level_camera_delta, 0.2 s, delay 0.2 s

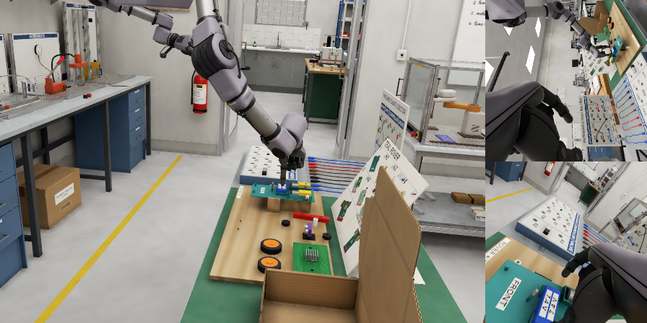R 166 478 1314, -2 100 5, 24 -4 97, 45, tips 15 5 124, 24 87 126, 5 43 74, -11 40 66, -27 38 59. L -174 167 1969, 86 50 12, -30 30 91, 23, tips 15 -20 124, 23 -73 126, 5 -43 74, -11 -40 66, -27 -37 59. Base. Camera 597, 2 31 95, 100 -6 0

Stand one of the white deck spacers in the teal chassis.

R502417527529513507478t500515500i498483500m500500499r500501499l500500500 L500500500500500500499t500500500i501500500m500500500r500500500l500500500
